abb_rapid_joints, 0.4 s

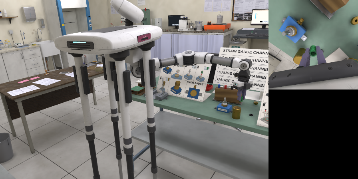R joints 47 99 102 51 76 86 -148, 448 -645 102, 1 1 -100, 78 -62 0, 20. Torso joints 673. Base. Camera -995 -805 696, 77 53 -35, 54 -84 -7
MoveAbsJ [47.3,98.9,102.5,51.2,75.5,86.4,-148.4], vmax, fine, tool0;
g_MoveTo 20.3;
Set_torso [672.7];
Set_base [0.0,0.0,0.0];

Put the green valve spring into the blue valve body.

MoveAbsJ [35.3,104.4,99.7,72.3,73.3,86.0,-157.0], vmax, fine, tool0;
g_MoveTo 16.5;
Set_base [-0.1,0.0,0.0];
